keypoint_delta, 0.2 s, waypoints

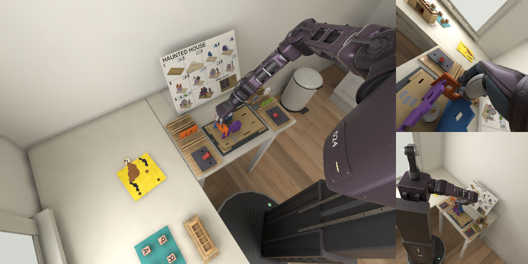R 134 811 533, -10 99 -2, -84 -10 -53, 0, tips 13 33 104, 20 44 106, 5 44 104, -8 34 52, -17 33 47. Base. Camera 921, 3 86 51, 100 -3 0

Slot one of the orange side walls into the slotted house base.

R504501496497499504497499504t506535477i494479489m499483489r500500497l500501497 B500500500
